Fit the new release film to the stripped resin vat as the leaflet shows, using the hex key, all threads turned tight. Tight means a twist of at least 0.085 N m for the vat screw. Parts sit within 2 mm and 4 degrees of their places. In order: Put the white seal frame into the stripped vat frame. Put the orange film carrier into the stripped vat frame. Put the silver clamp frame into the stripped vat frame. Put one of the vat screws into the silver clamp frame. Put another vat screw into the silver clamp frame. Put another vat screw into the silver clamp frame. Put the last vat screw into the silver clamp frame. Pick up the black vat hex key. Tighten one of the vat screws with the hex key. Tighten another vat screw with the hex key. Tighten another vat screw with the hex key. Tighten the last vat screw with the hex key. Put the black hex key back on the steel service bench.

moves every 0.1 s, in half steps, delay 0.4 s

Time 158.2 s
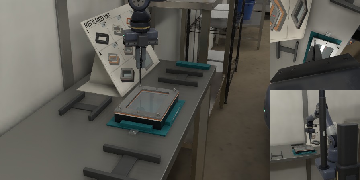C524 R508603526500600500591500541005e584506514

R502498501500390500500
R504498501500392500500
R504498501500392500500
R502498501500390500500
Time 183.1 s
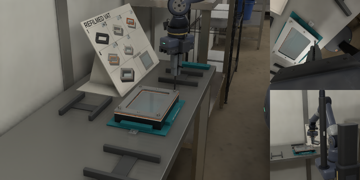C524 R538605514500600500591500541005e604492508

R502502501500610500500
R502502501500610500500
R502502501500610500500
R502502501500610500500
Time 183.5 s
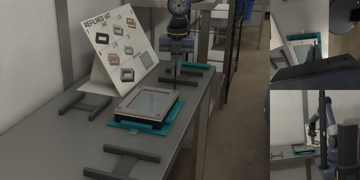C524 R538605514500600500592500461005e604492508

R502502501500602500500
R502502501500564500500
hold
hold
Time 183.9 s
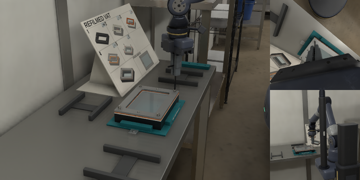C524 R538605514500600500534500406005e603492508

hold
R502490501500490500500
R502480501500472500500
R502484501500440500500
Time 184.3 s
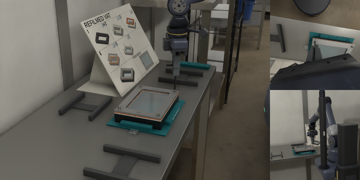C524 R538605514500600500507500400005e603492508

R502494501500408500500
R502498501500394500500
R502498501500392500500
R502500501500392500500
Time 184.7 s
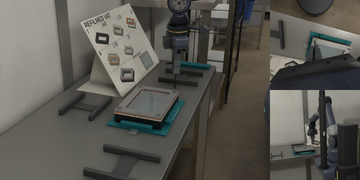C524 R538602514500600500531500405005e605491508

R502500501500392500500
R502498501500392500500
R502498501500390500500
R501500503500390500500
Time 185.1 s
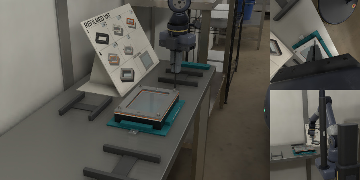C524 R538602514500600500590500457005e605491508

R501500503500392500500
R502498501500392500500
R502498501500392500500
R502498501500390500500
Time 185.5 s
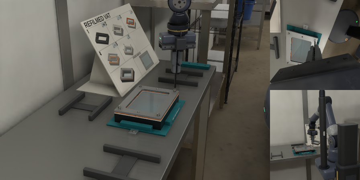C524 R538602514500600500593500538005e605491508

R502500501502390501500
R502500501502390501500
R502498501500390500500
R501498503500392500500
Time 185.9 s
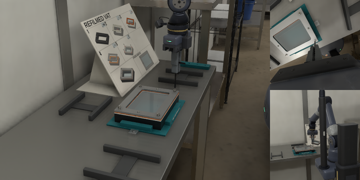C524 R538602514500600500536500593005e605491508

R501500503500390500500
R502500501502390501500
R502498501502392501500
R502498501500390500500
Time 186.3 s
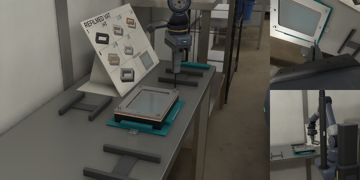C524 R538602515500600500446500584005e605491508

R502498501500392500500
R502500501500392500500
R502500501500394500500
R502498501500418500500
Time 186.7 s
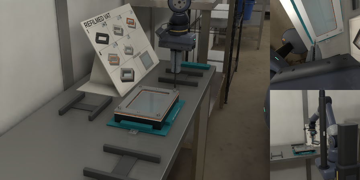C524 R538602514500600500402500517005e605491508

R502498501500444500500
R502498501500464500500
R502500501499476502500
hold
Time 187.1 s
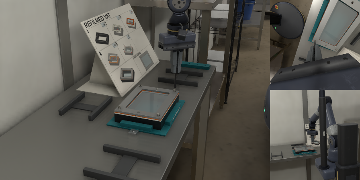C524 R538602514500600500411500455005e605491508

R501498503500498500500
hold
hold
R502504501
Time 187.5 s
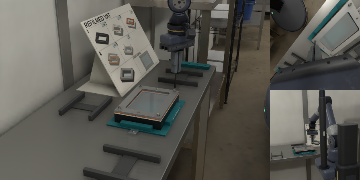C524 R538602514500600500421500438005e605491508

R502510501
R502512501
R500512500500506500500
R502508501500544500500
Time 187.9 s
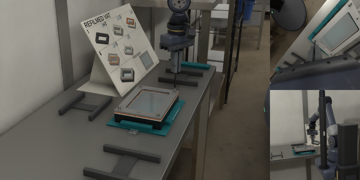C524 R538603515500600500421500438005e605492508

R502502501500586500500
R502502501500606500500
R502502501500608500500
R502502501500608500500
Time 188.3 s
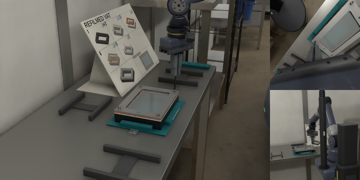C524 R538605514500600500409500458005e603492508

R502502501500608500500
R502502501500608500500
R502502501498608499500
R502502501498610499500
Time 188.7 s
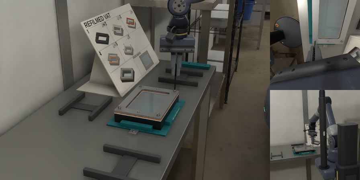C524 R538605514500600500404500527005e604492508

R502502501500610500500
R502502501500608500500
R502502501498610499500
R502502501498608499500
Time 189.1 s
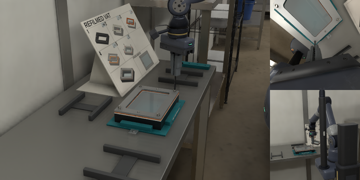C524 R538605514500600500463500593005e603492508

R502502501500608500500
R502502501500610500500
R502502501500610500500
R502502501498608499500
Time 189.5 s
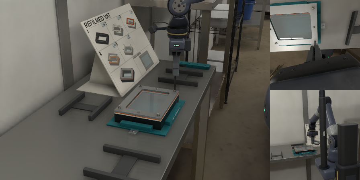C524 R538605514500600500542500591005e603492508

R502502501498610499500
R502502501500610500500
R502502501500608500500
R502502501500610500500
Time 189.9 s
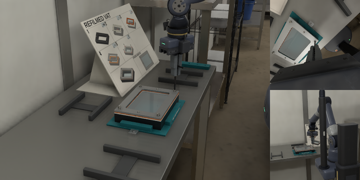C524 R538605514500600500591500541005e603492508

R502502501500610500500
R502502501500608500500
R502502501500610500500
R502502501500610500500
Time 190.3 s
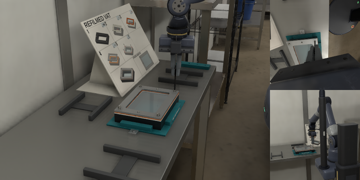C524 R538605514500600500592500461005e603492508

R502502501500602500500
R502502501499562502500
R502502501499524502500
hold
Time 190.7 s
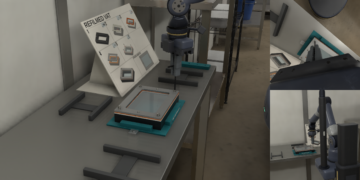C524 R538605514500600500534500406005e603492508

hold
R502490501500488500500
R502482501500472500500
R502484501500440500500
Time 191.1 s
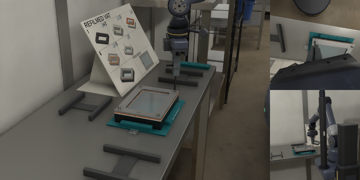C524 R538605514500600500507500400005e604492508

R502492501500408500500
R502498501500394500500
R502500501500392500500
R502500501500392500500
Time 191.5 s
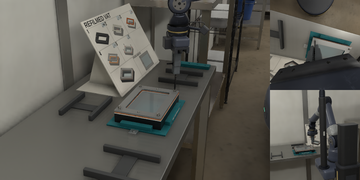C524 R538603514500600500531500405005e605491508

R502498501500390500500
R502498501500390500500
R502498501500390500500
R502500501500392500500
